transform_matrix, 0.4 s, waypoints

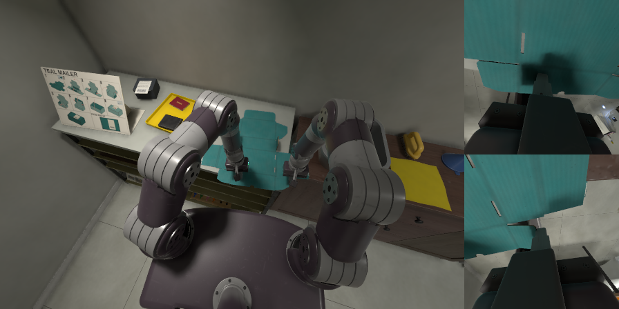R 379 -207 884, -8 -8 -99, 0 -100 8, 0. L 378 28 866, -7 -17 -98, 1 -99 17, 0. Base. Head 9 59. Camera 7 8 1671, 51 8 -86, 15 -99 0
right matrix: 0.997 0.000 -0.081 0.379 -0.006 -0.997 -0.083 -0.207 -0.080 0.083 -0.993 0.884; gripper: 0.000
left matrix: 0.997 0.014 -0.072 0.378 0.002 -0.986 -0.168 0.028 -0.073 0.168 -0.983 0.866; gripper: 0.000
base: 0.000 0.000 0.000
head: 0.152 1.028

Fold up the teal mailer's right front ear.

right matrix: 0.997 -0.005 -0.079 0.379 -0.004 -1.000 0.015 -0.173 -0.079 -0.015 -0.997 0.915
left matrix: 0.997 0.015 -0.079 0.379 0.001 -0.985 -0.170 0.028 -0.080 0.169 -0.982 0.859
